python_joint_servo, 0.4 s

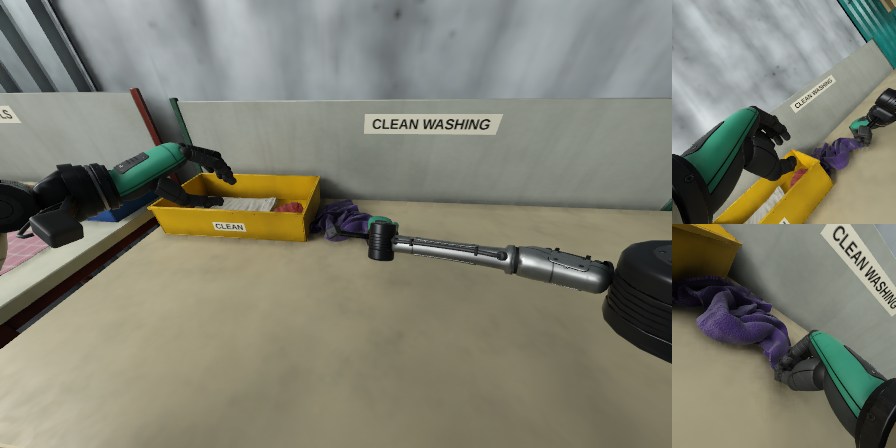R joints 94 23 -101 85 24 -65 94, 680 -43 837, 35 -1 -94, 93 -13 35, 0, tips 15 42 125, 22 52 126, 3 53 127, -13 47 122, -28 49 109. L joints 18 47 21 128 81 -53 -11, 512 247 1083, 59 -41 -69, -57 39 -72, 27, tips 15 -26 124, 21 -67 126, 4 -67 126, -12 -68 122, -28 -70 109. Torso joints 192. Base. Head 6 24. Camera 175 9 1255, 81 9 -57, 10 -100 -2
right.servo_j([1.639, 0.406, -1.761, 1.476, 0.423, -1.128, 1.632])
right.gripper.move(0.000)
right.move_thumb(0.015, 0.042, 0.125)
right.move_index(0.022, 0.052, 0.126)
right.move_middle(0.003, 0.053, 0.127)
right.move_ring(-0.013, 0.047, 0.122)
right.move_little(-0.028, 0.049, 0.109)
left.servo_j([0.307, 0.824, 0.373, 2.235, 1.412, -0.933, -0.190])
left.gripper.move(0.027)
left.move_thumb(0.015, -0.026, 0.124)
left.move_index(0.021, -0.067, 0.126)
left.move_middle(0.004, -0.067, 0.126)
left.move_ring(-0.012, -0.068, 0.122)
left.move_little(-0.028, -0.070, 0.109)
torso.move(0.192)
base.move(0.000, 0.000, 0.000)
head.move(0.098, 0.421)

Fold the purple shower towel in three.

right.servo_j([1.661, 0.409, -1.732, 1.464, 0.531, -1.132, 1.550])
right.move_thumb(0.018, 0.064, 0.115)
right.move_index(0.020, 0.039, 0.120)
right.move_middle(0.005, 0.043, 0.122)
right.move_little(-0.028, 0.050, 0.109)
left.servo_j([0.307, 0.824, 0.375, 2.237, 1.413, -0.934, -0.190])
left.gripper.move(0.026)
left.move_thumb(0.015, -0.025, 0.125)
left.move_index(0.021, -0.068, 0.125)
left.move_middle(0.004, -0.068, 0.126)
left.move_little(-0.028, -0.069, 0.110)
